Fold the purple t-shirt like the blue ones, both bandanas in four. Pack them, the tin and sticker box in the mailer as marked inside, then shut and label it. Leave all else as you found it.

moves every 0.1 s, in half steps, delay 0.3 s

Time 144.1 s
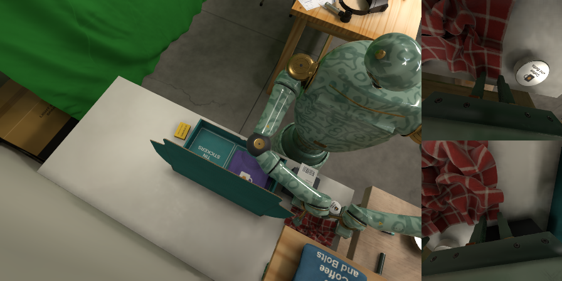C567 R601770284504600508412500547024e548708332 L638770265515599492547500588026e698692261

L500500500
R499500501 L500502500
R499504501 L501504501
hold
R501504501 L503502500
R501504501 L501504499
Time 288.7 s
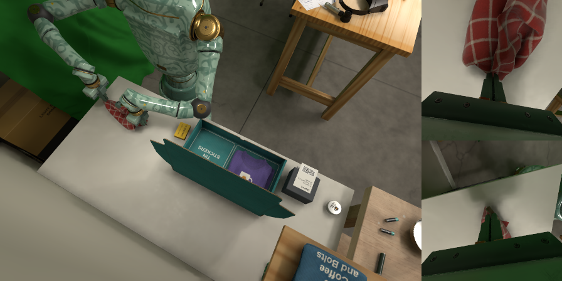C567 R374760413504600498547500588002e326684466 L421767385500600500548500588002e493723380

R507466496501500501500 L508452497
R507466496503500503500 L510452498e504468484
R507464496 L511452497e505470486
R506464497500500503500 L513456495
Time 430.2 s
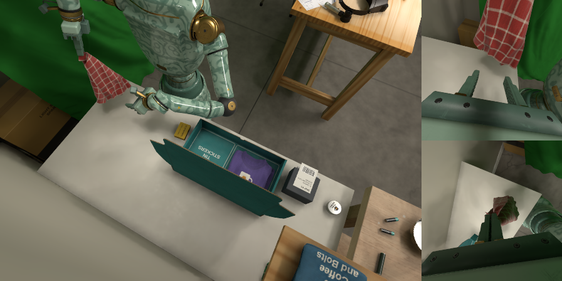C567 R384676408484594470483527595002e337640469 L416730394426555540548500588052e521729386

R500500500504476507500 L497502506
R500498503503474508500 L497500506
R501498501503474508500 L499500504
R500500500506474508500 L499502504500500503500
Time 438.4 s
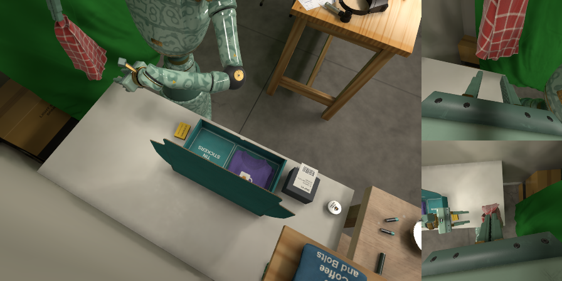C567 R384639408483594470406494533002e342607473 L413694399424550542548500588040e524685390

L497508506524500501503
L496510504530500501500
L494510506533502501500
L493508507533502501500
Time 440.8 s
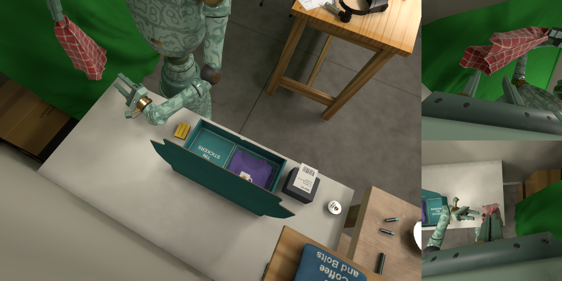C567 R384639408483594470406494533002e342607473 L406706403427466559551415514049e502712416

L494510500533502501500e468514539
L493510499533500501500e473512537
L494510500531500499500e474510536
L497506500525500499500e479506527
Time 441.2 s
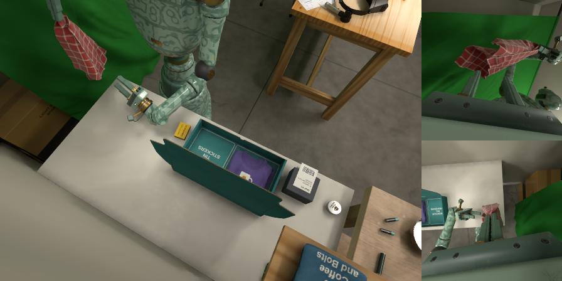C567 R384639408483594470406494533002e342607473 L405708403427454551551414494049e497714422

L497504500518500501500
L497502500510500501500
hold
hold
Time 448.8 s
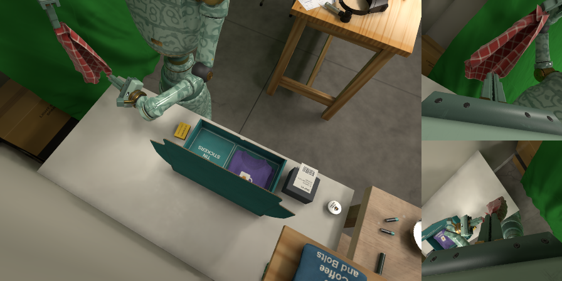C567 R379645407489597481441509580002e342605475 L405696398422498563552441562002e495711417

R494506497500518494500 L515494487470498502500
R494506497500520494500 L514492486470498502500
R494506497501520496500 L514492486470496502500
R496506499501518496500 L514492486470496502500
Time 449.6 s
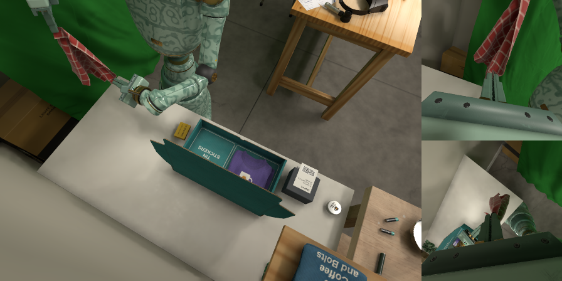C567 R377648406491598485465511593002e343605475 L411694392419521555550475583002e499710413

R494510497501518496500 L512486484470498499500
R494510497501520496500 L512486484476498491500e505484477
R494510497501524496500 L512486484483500481500e506472464
R494512497504524496500 L512482484485500475500e510460452
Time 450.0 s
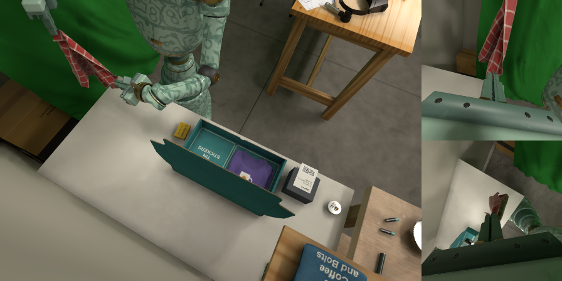C567 R375651405493599487481511597002e343605474 L414691387417533546547497588002e501708410

R493514496504524496500 L514478483487500473500e510454446
R494514494503524497500 L512476481487500473500
R493514496503524497500 L512474481487500473500
R493516496503522497500 L512470481487500473500
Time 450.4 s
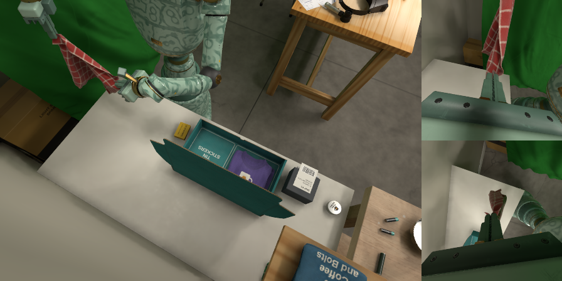C567 R374653404494599491497509600002e343605474 L416688384424550541547500588002e502702404

R494518494504522496500 L512468481485500475500
R493518493504524496500 L511464480485500475500
R493518493503524497500 L512462478487500473500
R491518495503524497500 L512460478487500473500
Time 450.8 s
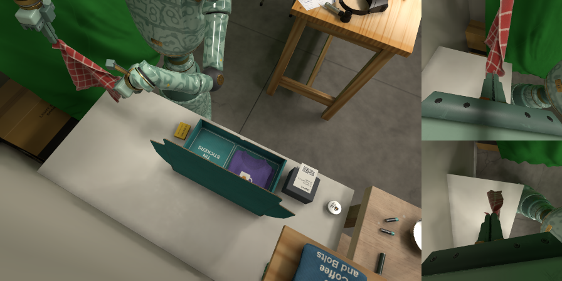C567 R372657403495600494515507599002e344606472 L419682380436568535547499588002e504690392

R493518496503524497500 L511460480485502475500
R494520494503522497500 L511460480485500475500
R493518493501520496500 L509460481487500476500
R494514494501516496500 L508468486490500482500
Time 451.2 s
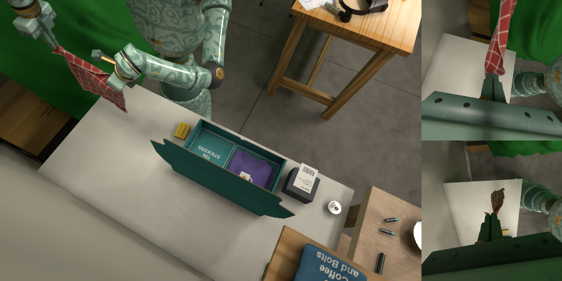C567 R371661401497600498533503594002e345607470 L421674375451583526547500588002e503673382

R497510497501512499500 L505478491494500489500
L503488494497500494500
L501494499
hold
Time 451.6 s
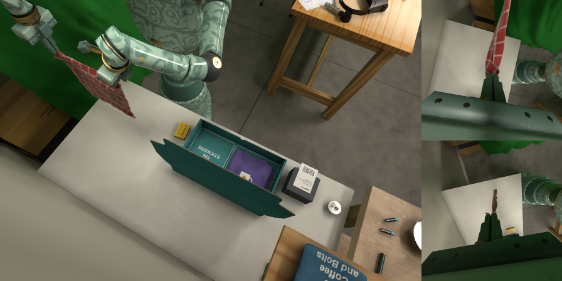C567 R369665400500600500546500589002e345609468 L423666371466592519547499588002e500655378

hold
hold
hold
hold
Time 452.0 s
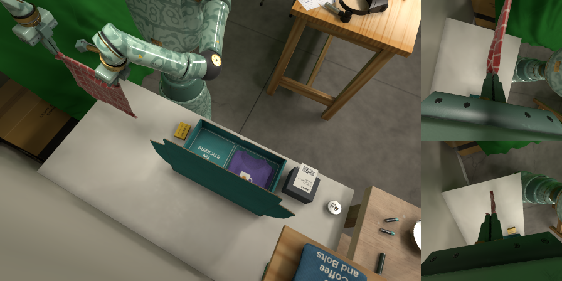C567 R369665400500600500547500588002e345609468 L423666371467593518547499588002e500654378

R500500500
R500506500 L500508500
R500520500e490530496 L500520500e515500493
R500534500e484554493 L500532500e522502488
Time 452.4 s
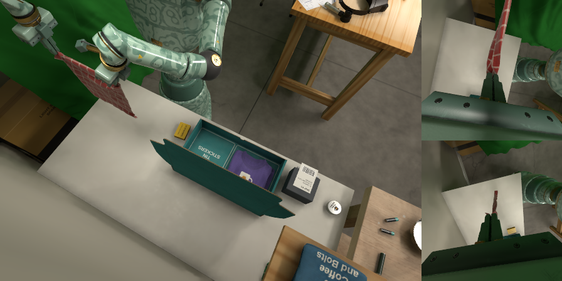C567 R369665400500600500547500588002e345609468 L423666371467593518547499588002e500654378

R499544501e484562493 L499542499e521514487
R499550499e486562492 L499550499e518524490
R500550500501500499500e486558492 L501548501e515530490
R501542501e490550493 L501542501e510530490
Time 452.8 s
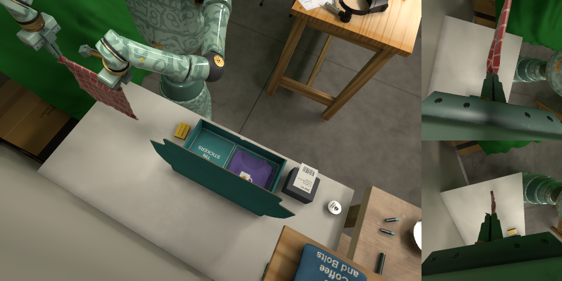C567 R369672399500600500547500588002e342618467 L423673370467593518547499588002e503656376

R501542501e489548495 L501540501e507530490
R501538501e489546495 L499538501e507530490
R499536501e491544495 L500536500e504530490
R499540501e490546493 L501542501e505534489
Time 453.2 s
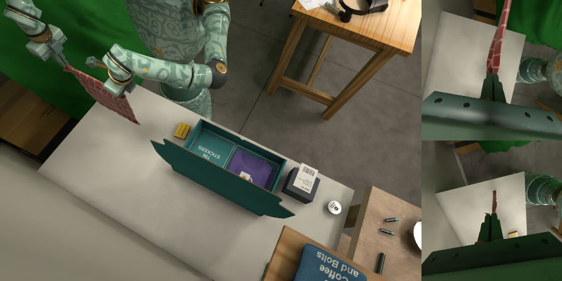C567 R369682399500600500547500589002e340628466 L423682370467593518547499588002e506661374

R501544501e490548493 L501544501e505534489
R501542501e490546493 L500540500e505534489
R501540501e488546492 L501538501e505534489
R501536501e490544493 L500536503e505530489
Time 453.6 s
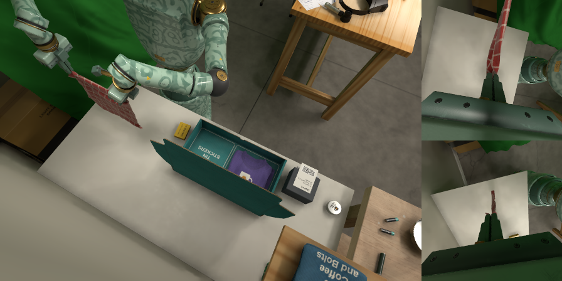C567 R369691399500600500547500588002e337638465 L423692370467593518547499588002e507669372

R501534501e489542495 L500534503e505528489
R500526503e490536496 L501526501e505524489
R502512504e494522497 L503512503e504510493
Le504498498
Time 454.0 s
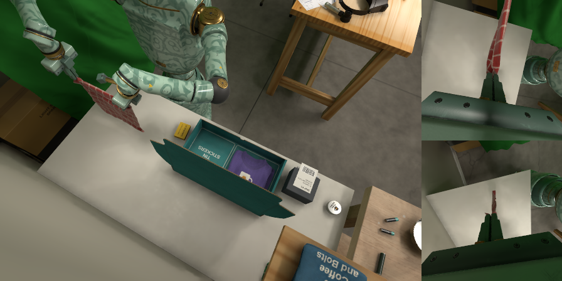C567 R369700399500600500547500588002e335648463 L423701370467593518547499588002e508676369

R501496501499500501500 L502496504
hold
R500504500
hold
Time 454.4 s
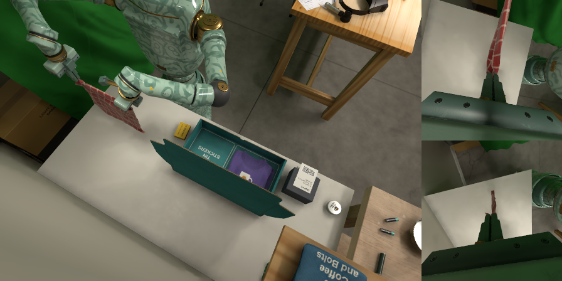C567 R369702400500600500547500588002e333653463 L423703371467593518547499588002e509678368

hold
hold
hold
hold
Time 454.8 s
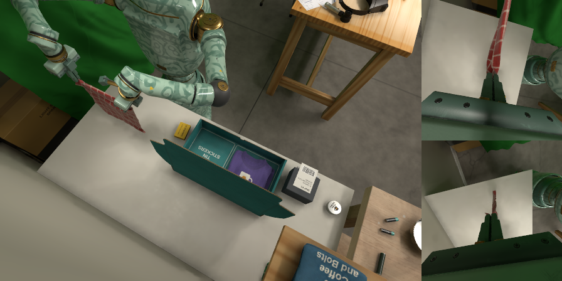C567 R369703399500600500547500589002e333653463 L423703371467593518547499588002e509678368

hold
hold
hold
hold
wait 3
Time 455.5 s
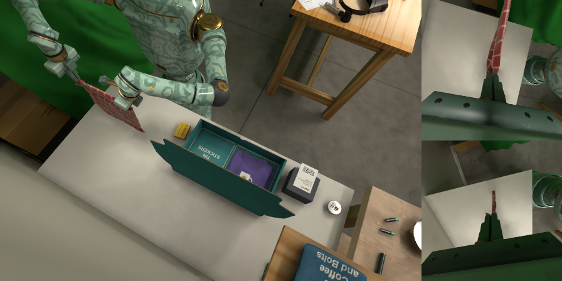C567 R369703400500600500547500589002e333653463 L423703371467593518547499588002e509678368

R503498508 L503496506
R507496515500502500500 L507490513499500499500
R512494522 L513482524496500496500
R516494529 L515478531496500496500
R521494533 L516478535497500494500
R521496536 L519478535496500493500
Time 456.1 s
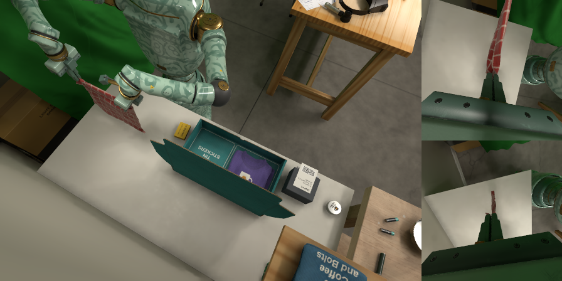C567 R370703401500600500547500588002e333653464 L424702372467593518547499588002e510677368

R521496536 L521482536496500493500
R521496536 L521484536497502494500
R521496536 L521488536497502494500
R521498536501502499500 L521492536497500494500
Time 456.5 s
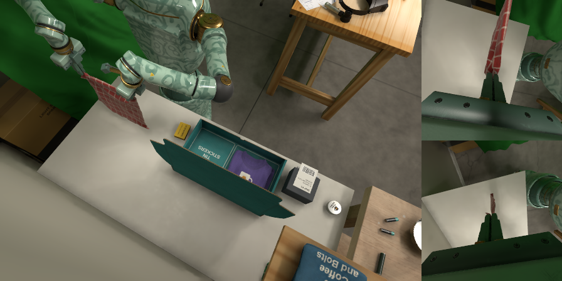C567 R374702408500600499547501588002e332651468 L427698379471595515547501588002e511672369

R519498538 L519496538498500496500
R519500538 L519498538500500497500
R522502538 L521500539
R522502538 L521500539
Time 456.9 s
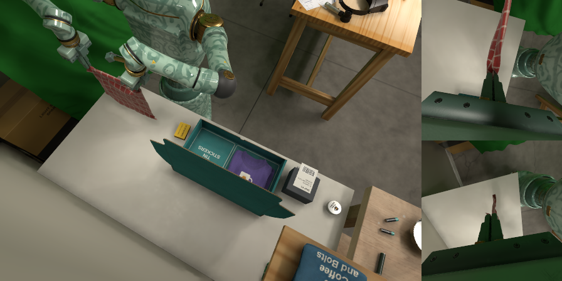C567 R379701417500600500548500588002e331649472 L433695388476596512547501588002e514666370

R521502539 L521502539
R521504539 L521502539
R521504539 L519504538
R519504535 L519504535
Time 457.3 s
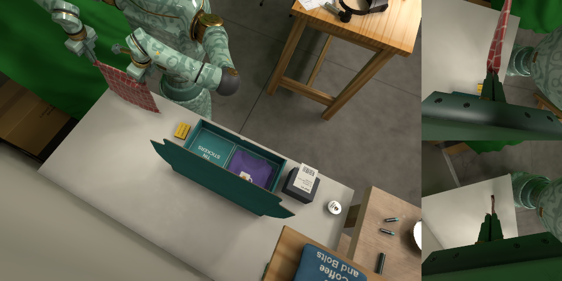C567 R383702425500600500548500588002e330647475 L437695396477596512547500588002e517665371

R516504526 L515504528
R510504518 L510504518
R504508510 L506510508
R501516501 L501518501
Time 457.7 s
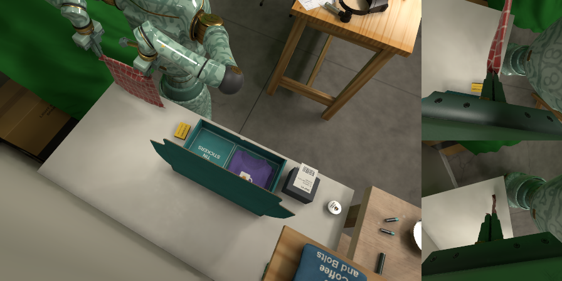C567 R387703432500600500548500588002e330646477 L441696403477597512547500588002e519664371

R500528497 L497528497
R497534494 L497534494
R496534493 L496536493
R493534490 L494532489
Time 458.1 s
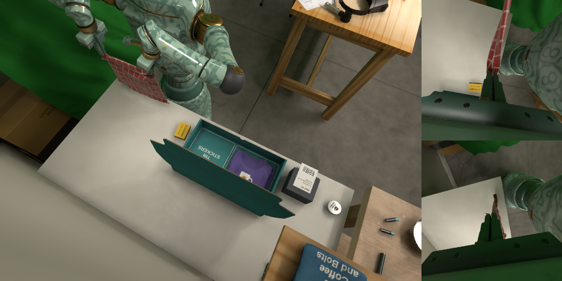C567 R388705435500600500548500588002e329647477 L442699406477597512547500588002e520665371

R491530483 L490528482
R487526476 L488526475
R484524471 L485524469
R482524469 L482522466
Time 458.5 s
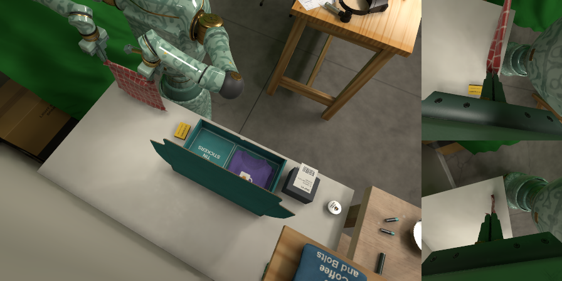C567 R387714432500600500548500588002e328653474 L441707403477596512547500588002e519672370

R481522468 L481522465
R481520465 L481522462e487526496
R481520465 L481520462e487526496
R481522465 L481520465497500500500
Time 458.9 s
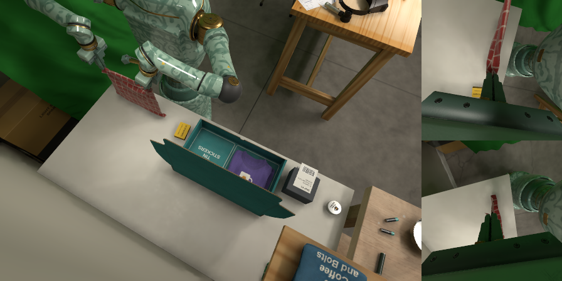C567 R384719426500600500548499588002e327657472 L438712397477596513548500588002e518675369

R481522468 L482522469497500497500
R484522474 L487522471
R493512485 L492514482499500499500
R498502496
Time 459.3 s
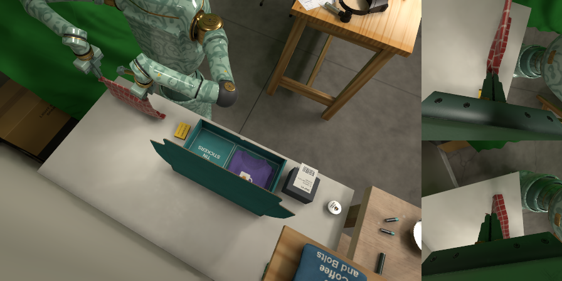C567 R380723418500600500548499588002e327661469 L433717389477597512548500588002e515681368

hold
hold
hold
hold
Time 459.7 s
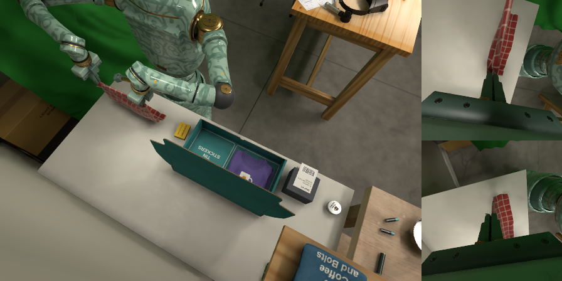C567 R377727414500600500548500588002e327664467 L431720385479597512548500588002e513682368

R494510489 L493508487497500497500
R487520476 L485520475496500496500
R484524471 L481526468497500494500
R484524471 L482524466
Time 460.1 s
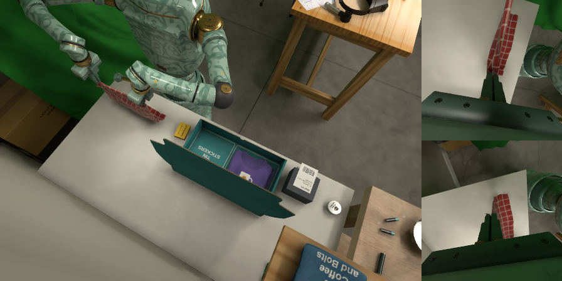C567 R377727414500600500548500588002e327665467 L431720384479597511548500588002e512683368

R484522471499500501500 L485522469496498496500
R484520471 L484522471496500496500
R484522471 L482522469496500496500
R484522471 L484522468496500496500
